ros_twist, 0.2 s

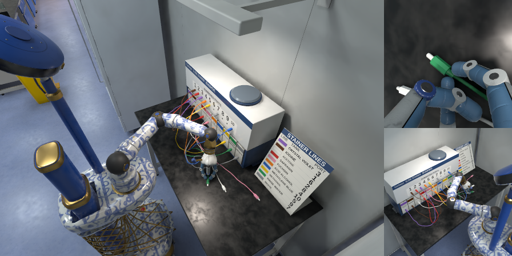R 465 -193 859, -28 -41 -87, 50 71 -50, 22, tips 0 29 102, 12 7 146, -12 7 146. Base. Camera 114 -739 1892, 31 64 -70, 88 -47 -3

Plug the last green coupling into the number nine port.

twist: {linear: {x: -0.002, y: -0.001, z: -0.021}, angular: {x: 0.00, y: 0.00, z: 0.00}}
gripper: {position: 0.022}
thumb: {thumb_x: 0.000, thumb_y: 0.000, thumb_z: 0.000}
index: {index_x: 0.000, index_y: 0.000, index_z: 0.000}
middle: {middle_x: 0.000, middle_y: 0.000, middle_z: 0.000}
cmd_vel: {linear: {x: 0.000, y: 0.000}, angular: {z: 0.00}}
